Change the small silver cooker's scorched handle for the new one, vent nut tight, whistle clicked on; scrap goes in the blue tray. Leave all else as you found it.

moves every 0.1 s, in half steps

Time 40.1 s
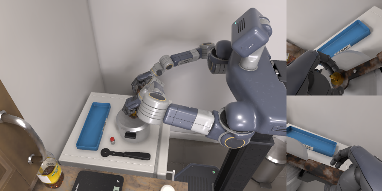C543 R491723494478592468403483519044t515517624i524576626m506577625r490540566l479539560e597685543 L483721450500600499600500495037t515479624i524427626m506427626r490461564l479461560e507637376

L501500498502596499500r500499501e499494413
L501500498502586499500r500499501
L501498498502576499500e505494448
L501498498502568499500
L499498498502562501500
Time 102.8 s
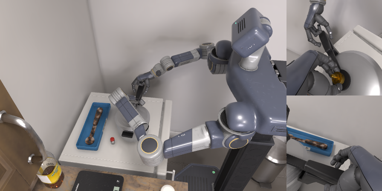C543 R491723494475592469405483526044t515517625i523576625m507576625r490540566l479539560e597686543 L480720451500600500466500406020t515471624i524435625m505438625r490457556l478458551e504673360

L504500501500600500500
L504500501498594501500e503472622
L504500501498588501500
L506498500498558501500
L506498498498522501500
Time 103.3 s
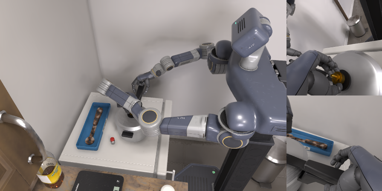C543 R491724495475592469405484526044t515517625i523576625m507576625r490540566l479539560e597686543 L480721452500600501410501457020t516471624i524434625m505438624r490457556l478458551e506668388

hold
hold
Lt501487496i498510497
L504500499498498501500t500494499i499504499m500501500
Lt500501500i500499500m500499500
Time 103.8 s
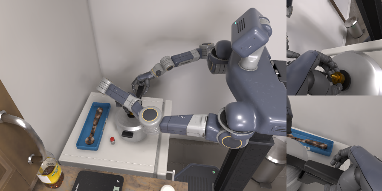C543 R491724494475592469405484526044t515517625i523576625m507576625r490540566l479539560e597686543 L480721452500600500409500459020t515471624i524434625m505438625r490457556l478458551e506668389

Lt500502500i500498500m500498500
Lt500502500i500497500m500497500
L503500497500494500500t500503500i500496500m500496500
L503498495501464502500t500506500i500495500m500492500r500500503l500501501e487502441
L502498493501430502500t500504500r500501504l501502505
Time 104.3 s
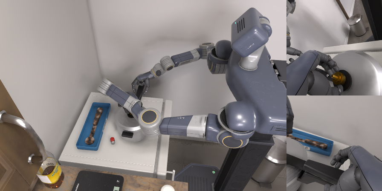C543 R491724495475592468405484526044t515517625i523576625m507576625r490540566l479539560e597686543 L480721453499600500415499448031t515476624i524429625m505432625r490458557l478459552e504668383

L503498491500410500500t500503500m501495501r500503504l500501504
L502496493502402499500r500501505l500501502e500514389
L503496497502404499500r500501505l500500502
L504498499502408499500i499500500r500500504e508484422
L504498499502414499500
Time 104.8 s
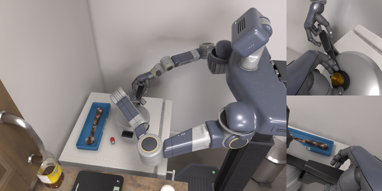C543 R491724494475592469405484526044t515517625i523576625m507576625r490540566l479539560e597686543 L480721452500600499486499401037t515479624i524427625m506427626r490460565l478460557e504669355

L503496497502422499500r500500501l500500502
L502496499502428499500r500500501e501446483
L502498499502430499500e498454501
L503500497500430500500l501500501
L504498499500430500500
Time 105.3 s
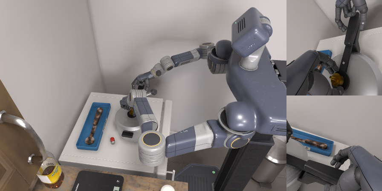C543 R491723494475592469405484526044t515517625i523576625m507576625r490540566l479539560e597685543 L481721451500600500553500415037t515479624i523427625m506427626r490460566l478460559e505657352

L502498499500424500500
L502498499502418499500l500501501
L500498500502410499500e492492571
L501498498500404500500
L501496498498400501500e500504596
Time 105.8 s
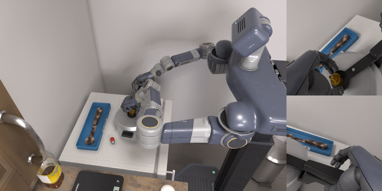C543 R491724494475592469405484526044t515517625i523576625m507576625r490540566l479539560e597686543 L481720451500600501598500480037t515479624i523427625m506427626r490460566l479461560e503655368

L502498499500400500500
L502500499500400500500e513516598
L503500497499400498500
L503500497499400498500e524522587
L503500497499400498500
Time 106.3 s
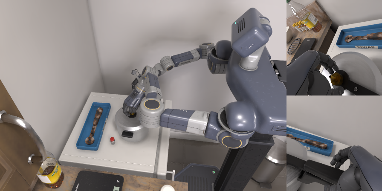C543 R491723495475592469405484526044t515517625i523576625m507576625r490540566l479539560e597686543 L480720452500600501573500568037t515479624i523427625m506427626r490460566l479461560e506659393

L503498497500402500500
L503502495500406500500t500499500m500501500e535500575
L501500496500430500500t500495500i500505500m500506500e530480558
L499494498501468502500
L501496498500492500500t500496500i500505500m500506500
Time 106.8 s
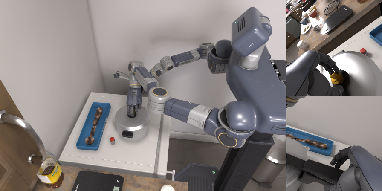C543 R491724495475592469405484526044t515517625i523576625m507576625r490540566l479539560e597685543 L481720452500600500511500599029t515476624i523431625m506432626r490460566l479461560e514660409

Lt500496500i500505500m500506500
Lt500496500i500505500m500501499
L501500498t500496500i501500500
Lt500496499i500502499m500505498l500500499
Lt501491497i499505498m500508498r500500497l501500498
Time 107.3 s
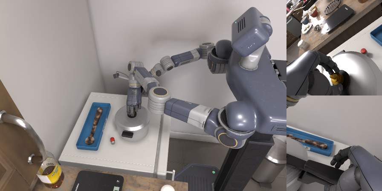C543 R491724494475592469405484526044t515517625i523576625m507576625r490540566l479539560e597685543 L481720452500600500511500599024t515473625i524433626m506433625r490460566l479461560e514660409

Re499500502 L503498497500524500500t501490497i499507498m499509498l501500497e491488484
L501498498502564499500t501489497r500500497
L501498498502588499500t500488497i499507498m500509497r500500497l501500497e470470440
L503498497501596502500t500486496i499508498r500500497
L503498497501598502500t500485496m500509497r500500497l501499498e476464426
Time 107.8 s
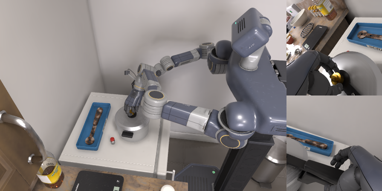C543 R491723494475592469405483526044t515517625i523576625m507576625r490540566l479539560e597685543 L481720451500600500565500576022t516472624i524435625m506435626r490460561l479461555e508654396

L501500498500598500500r500500497l500500498
L501500498500598500500l500500498e484472417
L503498497500598500500t500487496i499505498m500507497r500499498l500500498
L503500497500598500500t500488497i499504499m500506498e491488409
L501500498500600500500t500487496i499505498m500507497r499499498l500499499e497492407
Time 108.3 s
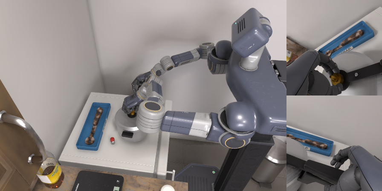C543 R491723495475592469405484526044t515517625i523576625m507576625r490540566l479539560e597685543 L481720451500600500600500491022t516472624i524436625m506435625r491460558l479461552e504646373

L501498498502594499500t500485495i499506498m500508497r499499499
L501498498502586499500t500484495i499507498l500499499e505504425
L501500498500580500500r500498499l500499499e507496448
L501500498500572500500
L499498498502566499500
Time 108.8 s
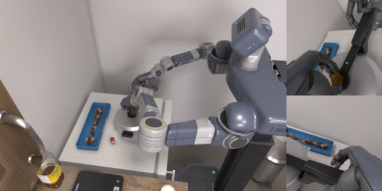C543 R491724495475592469405484526044t515517625i523576625m507576625r490540566l479539560e597685543 L481720451499600499562500421022t516472624i524435625m506435625r490458556l478459551e505646355

L499498498501564498500
L499498498502564499500
L500498500500566500500t499487497i499506499m500507498l500499500e498594494
L500498500500568500500t499489497i499505499m500506498e500610515
L499498498500576500500t499486497m500507498e501598539
